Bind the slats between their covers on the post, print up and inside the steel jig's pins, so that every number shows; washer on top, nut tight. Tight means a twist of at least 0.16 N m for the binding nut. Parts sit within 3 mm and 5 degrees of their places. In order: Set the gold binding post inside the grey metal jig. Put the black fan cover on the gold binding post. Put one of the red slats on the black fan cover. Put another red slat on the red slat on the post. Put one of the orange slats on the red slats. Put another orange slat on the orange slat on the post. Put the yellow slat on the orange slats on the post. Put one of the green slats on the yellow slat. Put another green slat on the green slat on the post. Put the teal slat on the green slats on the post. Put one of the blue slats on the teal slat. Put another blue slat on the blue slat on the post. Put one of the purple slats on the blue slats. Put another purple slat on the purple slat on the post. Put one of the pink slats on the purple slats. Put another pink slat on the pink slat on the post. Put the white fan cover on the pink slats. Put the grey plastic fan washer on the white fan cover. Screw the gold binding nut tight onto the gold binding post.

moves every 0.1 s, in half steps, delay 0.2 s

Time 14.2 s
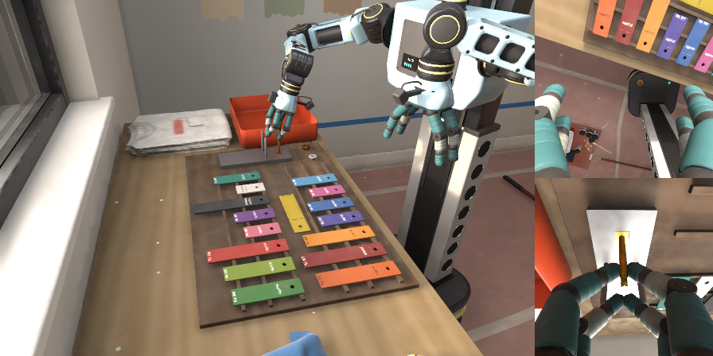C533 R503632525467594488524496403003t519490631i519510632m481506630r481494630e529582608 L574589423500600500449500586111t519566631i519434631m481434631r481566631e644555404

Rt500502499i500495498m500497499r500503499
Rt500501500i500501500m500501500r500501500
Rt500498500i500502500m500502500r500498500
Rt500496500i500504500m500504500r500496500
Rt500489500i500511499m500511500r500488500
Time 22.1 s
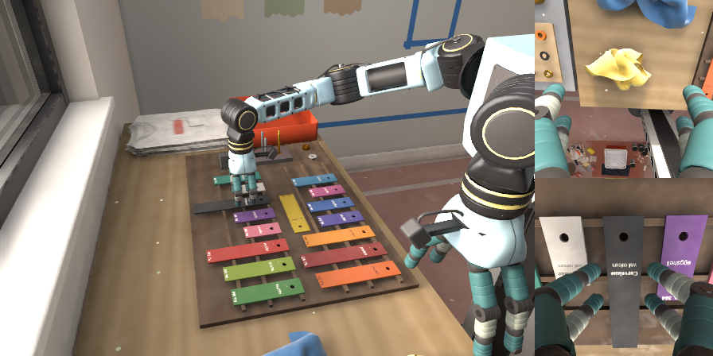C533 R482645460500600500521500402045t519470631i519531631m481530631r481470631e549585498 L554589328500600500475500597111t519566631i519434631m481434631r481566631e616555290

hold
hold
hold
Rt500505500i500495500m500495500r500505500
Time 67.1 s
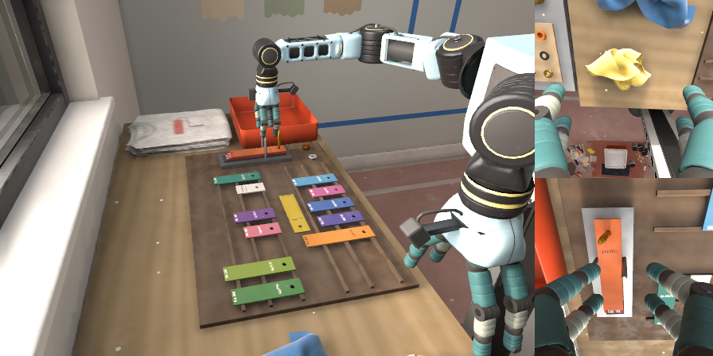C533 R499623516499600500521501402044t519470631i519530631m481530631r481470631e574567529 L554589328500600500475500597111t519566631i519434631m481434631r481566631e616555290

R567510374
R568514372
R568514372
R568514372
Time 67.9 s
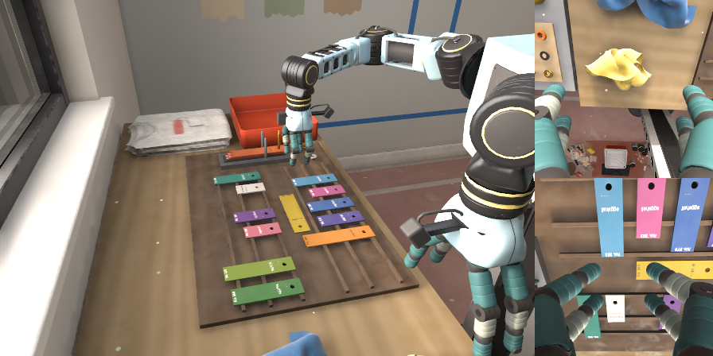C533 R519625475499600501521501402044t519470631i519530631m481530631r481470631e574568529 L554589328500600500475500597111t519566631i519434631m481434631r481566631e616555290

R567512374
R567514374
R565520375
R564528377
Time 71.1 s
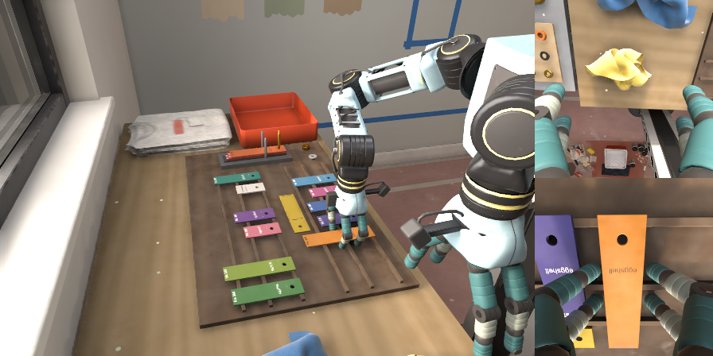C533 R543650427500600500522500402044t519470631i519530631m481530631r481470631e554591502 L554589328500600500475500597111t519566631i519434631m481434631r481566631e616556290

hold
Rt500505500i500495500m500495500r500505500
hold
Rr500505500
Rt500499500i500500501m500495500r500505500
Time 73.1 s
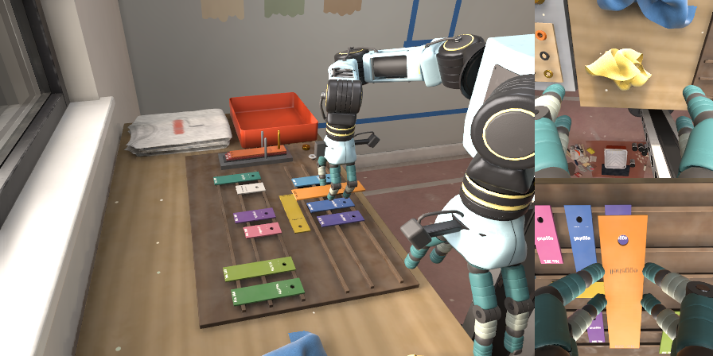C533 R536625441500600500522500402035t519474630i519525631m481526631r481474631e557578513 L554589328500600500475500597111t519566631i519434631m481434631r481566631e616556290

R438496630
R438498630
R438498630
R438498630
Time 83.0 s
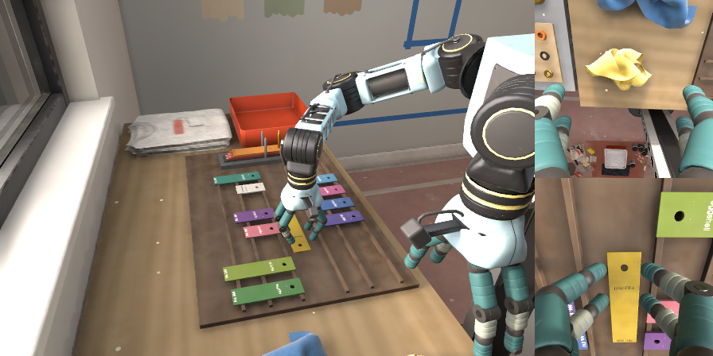C533 R516644422500600500403500477033t519475632i519524631m481525631r481476631e548589492 L554589328500600500475500597111t519566631i519434631m481434631r481566631e616555290

R499530507
R502528507
R503518503
hold
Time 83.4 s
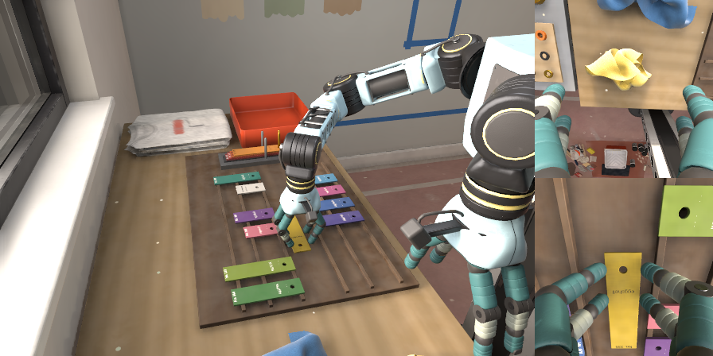C533 R516648423500600500403500477033t519475632i519524631m481525631r481475631e549590492 L554589328500600500475500597111t519566631i519434631m481434631r481566631e616555290

R501502501
Rt500500499
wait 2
Rt500505500m500494500r500501500
Rt500504500
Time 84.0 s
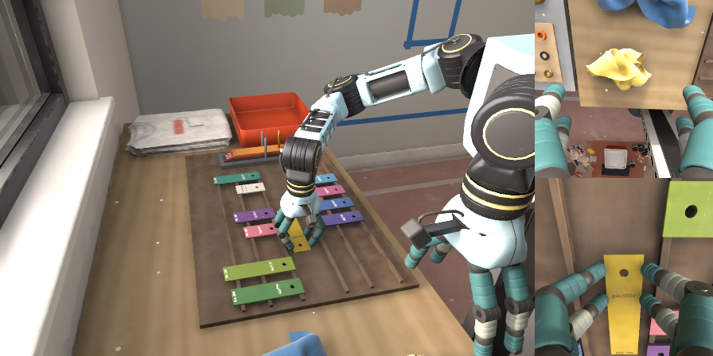C533 R516650423500600500403500477033t519475631i519524631m481525631r481475631e549591492 L554589328500600500475500597111t519566631i519434631m481434631r481566631e616555290

Rt500499500m500499500
Rt500501499i500494499m500495498r500506498
Rt500504499i500491498m500491497r500510498
Rr500509498
R501488501t500505499i500492498m500491498r500509498
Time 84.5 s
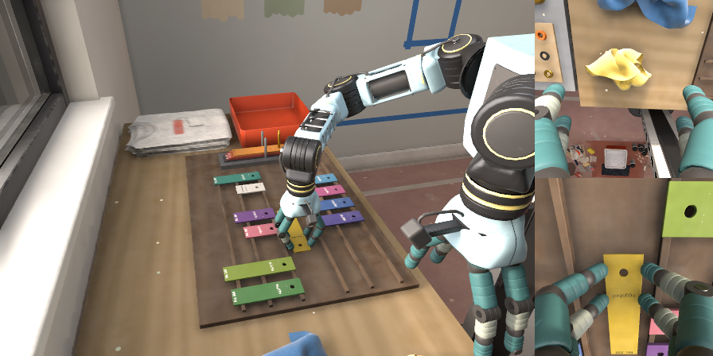C533 R516650423500600500403500477030t519477631i519524631m481523631r481476631e549591492 L554589328500600500475500597111t519566631i519434631m481434631r481566631e616555290

R501468501t500505499i500492498m500491498r500509498
R500434503500498500500t500505499i500491498m500490497r500510497e489472506
R502402507500494500500t500506498i500490497m500489496r500511496e486460509
R500384524500482500500e488448522
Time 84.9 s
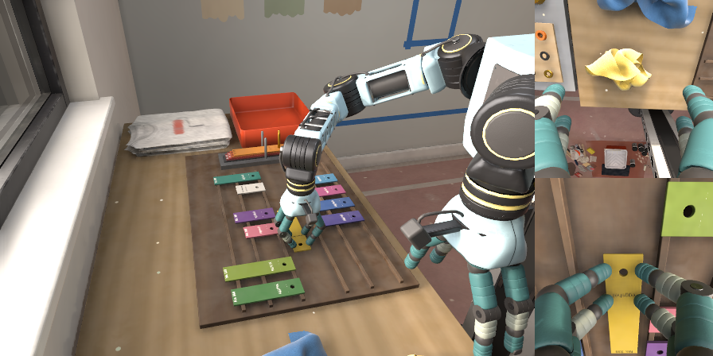C533 R516648423500600500403500477022t519481630i519519630m481518630r481481630e549590492 L554589328500600500475500597111t519566631i519434631m481434631r481566631e616555290

R497382551500464500500e499448540
R494400581500448500500
R491424608501440499500
R487450627501436499500
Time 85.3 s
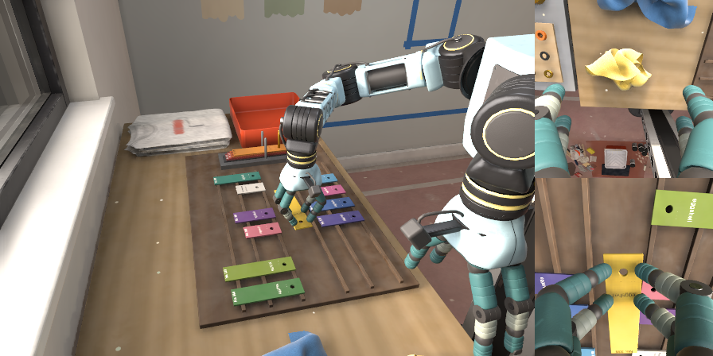C533 R516631426499600500405499469021t519481630i519518630m481518630r481481630e548583496 L554589327500600500475500597111t519566631i519434631m481434631r481566631e616555290

R485470635501436499500
R483486639501434499500
R485494641501434499500
R485498644501434499500
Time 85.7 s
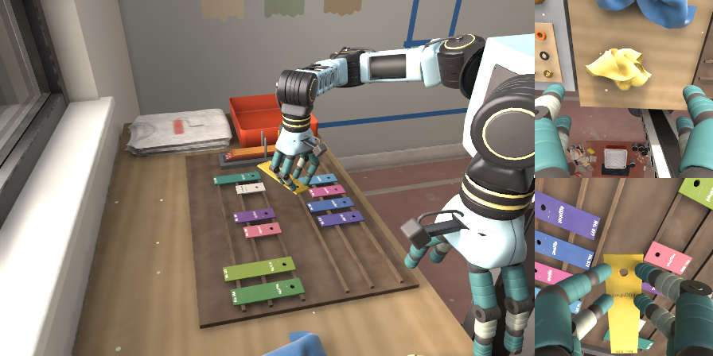C533 R513621445499600500421499439021t519481630i519518630m481518630r481481630e554577510 L554589328500600500475500597111t519566631i519434631m481434631r481566631e616555290

R483498642503436500500
R483498642501436501500
R485498641501436501500
R485498641501434501500
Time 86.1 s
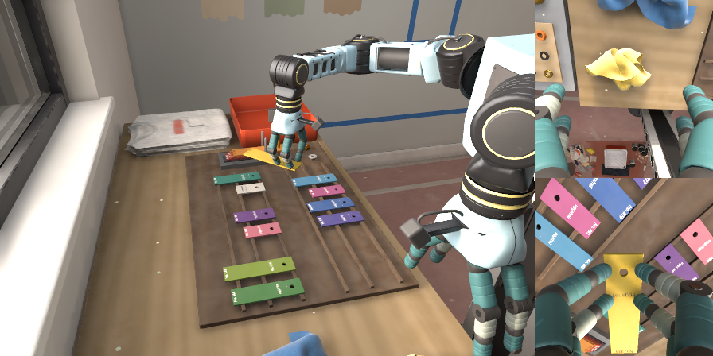C533 R511621468500600499449500414021t519481630i519518630m481518630r481481630e565572522 L554589328500600500475500597111t519566631i519434631m481434631r481566631e616555290

R486498639503434500500
R486498639503434500500
R486498639501436501500
R485500638501444501500
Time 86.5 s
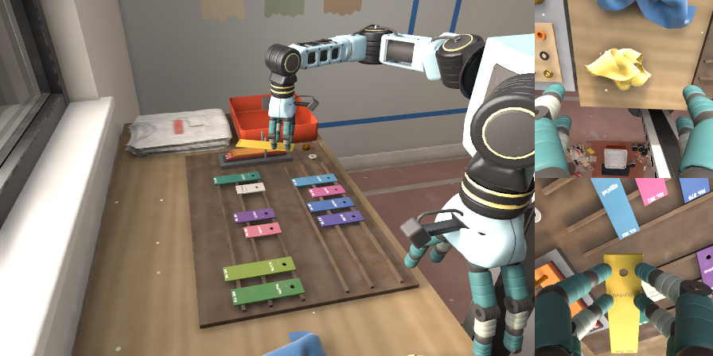C533 R508621491500600499483499401021t519481630i519518630m481518630r481481630e574567529 L554589328500600500475500597111t519566631i519434631m481434631r481566631e616555290

R486504636501458501500
R488512617501472501500
R492524585
R496526548
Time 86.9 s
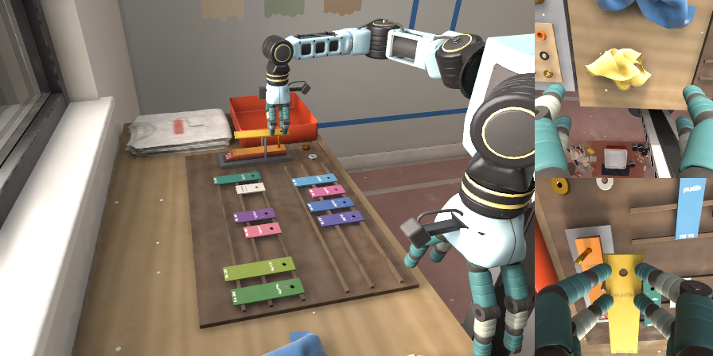C533 R505621514500600499516499401022t519481630i519518630m481518630r481481630e580565532 L554589328500600500475500597111t519566631i519434631m481434631r481566631e616555290

R500518521
R500508506
hold
hold
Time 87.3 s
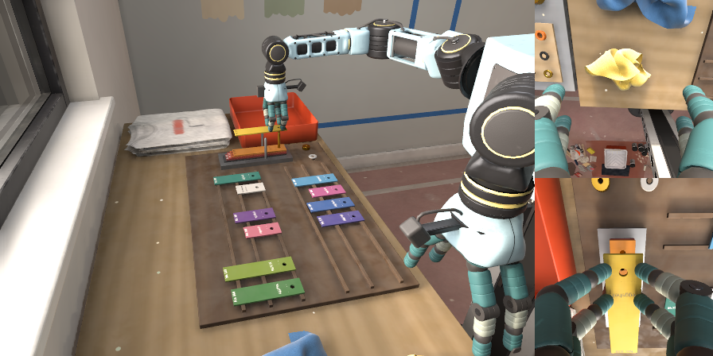C533 R504625525500600499522499402022t519481630i519518630m481518630r481481630e580565532 L554589328500600500475500597111t519566631i519434631m481434631r481566631e616555290

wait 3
R503498497
hold
R503498497
hold
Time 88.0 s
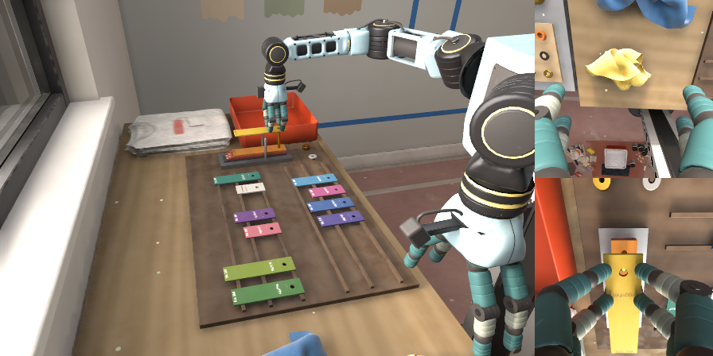C533 R504625525500600500522500402022t519481630i519518630m481518630r481481630e580565532 L554589328500600500475500597111t519566631i519434631m481434631r481566631e616555290

hold
R501500499
R500504497500502500500
R500514497
R501522499
R503530500
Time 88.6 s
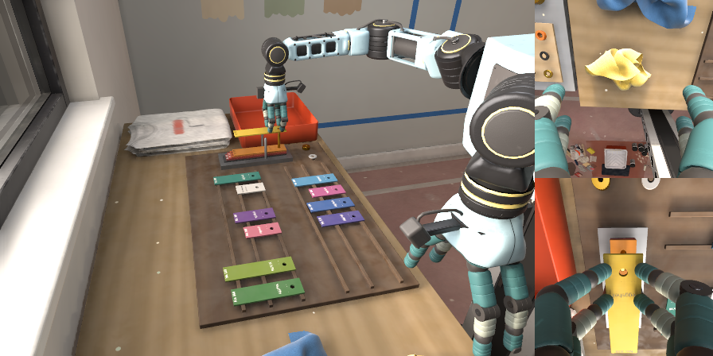C533 R504626525500600500521500402022t519481630i519518630m481518630r481481630e580565532 L554589328500600500475500597111t519566631i519434631m481434631r481566631e616555290

R503536500
R501548499
R503570500
R501584501
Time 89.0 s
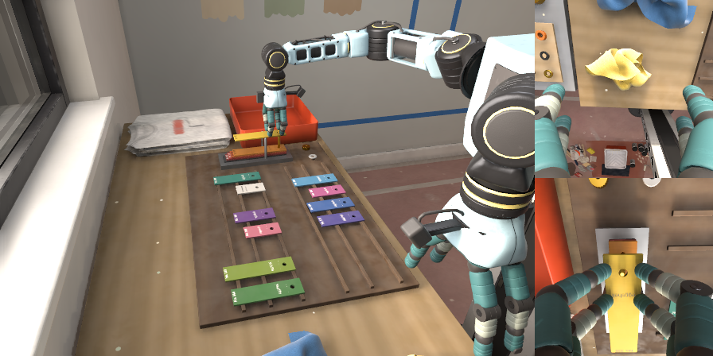C533 R504629524499600500521500402022t519480630i519518630m481518630r481480630e580566532 L554588328500600500475500597111t519566631i519434631m481434631r481566631e616555290

R493508507499500499500
R491508510
hold
hold
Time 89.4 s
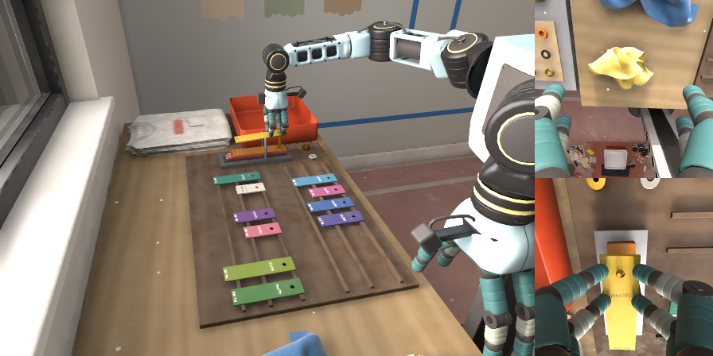C533 R504629524500600501520501402022t519478629i519516628m481516629r481478631e578567531 L555589327500600500475500597111t519566631i519434631m481434631r481566631e616555290

hold
hold
R500510503500500503500
R500508503
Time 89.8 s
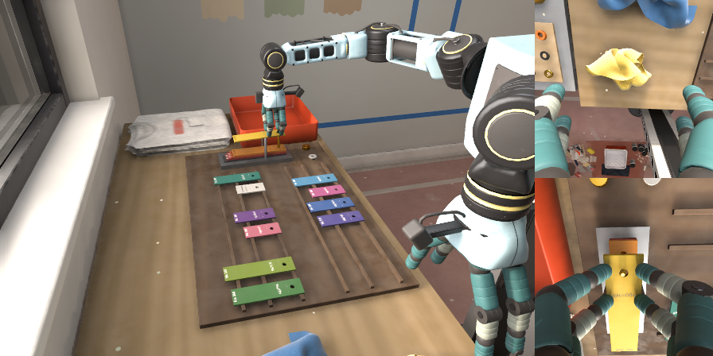C533 R503629525500600500520500402022t519481629i519519629m481519630r481481630e578567531 L554589327500600500475500597111t519566631i519434631m481434631r481566631e616556290

R500506503
R501504501
R501502501
R501500501
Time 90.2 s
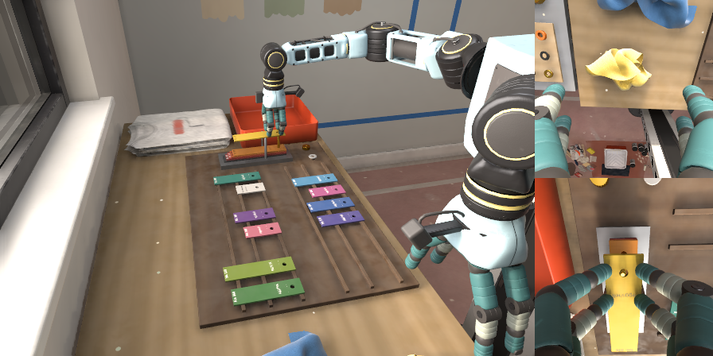C533 R503629525500600500520500402022t519481629i519519630m481519630r481481630e579567532 L554589327500600500475500597111t519566631i519434631m481434631r481566631e616555290

R501498501
hold
R507496501
R510496501500498500500
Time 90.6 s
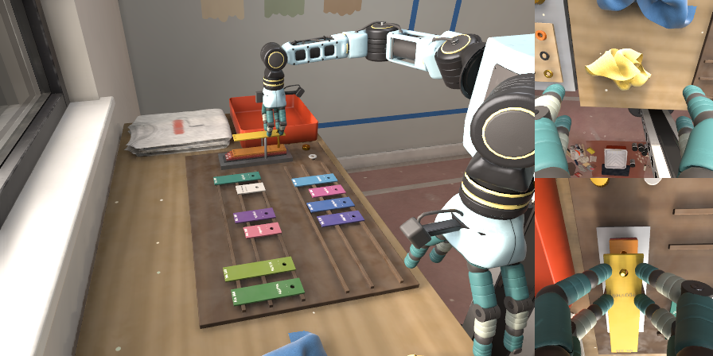C533 R503629525500600500520500402022t519481630i519519630m481519630r481481630e579566532 L554589328500600500475500597111t519566631i519434631m481434631r481566631e616555290

hold
hold
hold
hold
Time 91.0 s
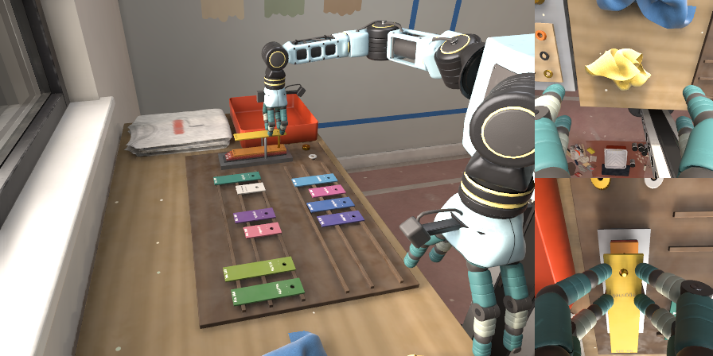C533 R504628525500600500521500402022t519481630i519519630m481519630r481481630e580566532 L554588328500600500475500597111t519566631i519434631m481434631r481566631e616555290

hold
R503502500
R503508500
R503512500
R503512500
R503512500
R503512500
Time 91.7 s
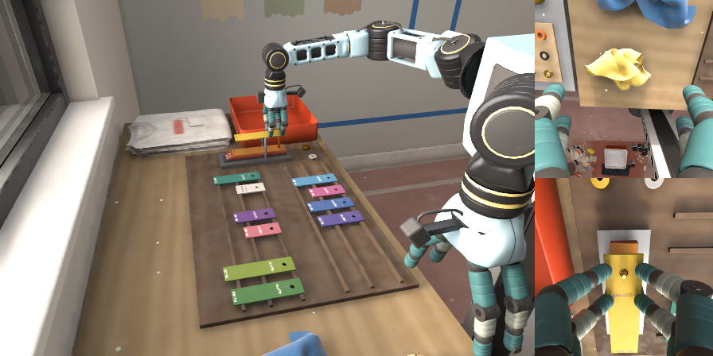C533 R504629525500600500521500402022t519481630i519519630m481519630r481481630e580566532 L554589328500600500475500597111t519566631i519434631m481434631r481566631e616555290

R503514500
R503514500
R503514500
R503512500
